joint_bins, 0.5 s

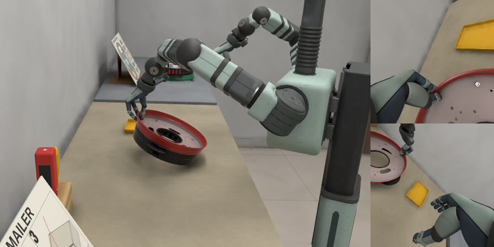R joints 152 67 69 119 80 -15 -50, 431 -286 278, 1 0 -100, 97 26 0, 70, tips 12 -2 104, 17 81 106, 3 81 105, -11 81 102. L joints 119 6 60 70 65 -11 -20, 601 58 141, -18 -2 -98, -98 -9 18, 0, tips 13 -31 104, 17 -41 105, 1 -42 104, -10 -39 102. Torso joints 678. Base. Camera -103 1272 611, 37 -87 -33, -91 -41 5

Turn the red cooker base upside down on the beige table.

128 128 128 128 128 128 128 221 128 128 128 128 128 128 128 128 128 128 128 128 104 115 113 96 111 126 117 0 128 128 128 128 128 128 128 128 128 129 129 127 128 128 128 128
